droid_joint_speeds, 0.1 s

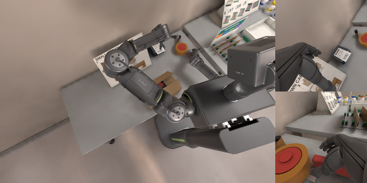R joints 7 12 -23 89 -35 -62 125, 559 -220 49, 67 18 -72, 25 -97 0, 57, tips 13 5 104, 18 75 105, 4 76 105, -10 77 102, -23 77 91. L joints 122 40 -117 117 73 -60 73, 516 106 372, 0 0 -100, -98 17 0, 81, tips 13 11 103, 18 -87 105, 3 -89 105, -11 -90 102, -23 -88 86. Torso joints 810. Base. Camera 0 349 1061, 33 -2 -95, -29 -96 -8

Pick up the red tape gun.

[0.00, -0.01, 0.01, -0.03, -0.02, 0.02, 0.01, 0.25, 0.000, 0.000, 0.000, 0.000, 0.000, 0.000, 0.000, 0.000, 0.000, 0.000, 0.000, 0.000, 0.000, 0.000, 0.000, 0.00, 0.00, 0.00, 0.00, 0.00, 0.00, 0.00, 0.00, 0.000, 0.000, 0.000, 0.000, 0.000, 0.000, 0.000, 0.000, 0.000, 0.000, 0.000, 0.000, 0.000, 0.000, 0.000, 0.000, 0.000, 0.000, 0.00]
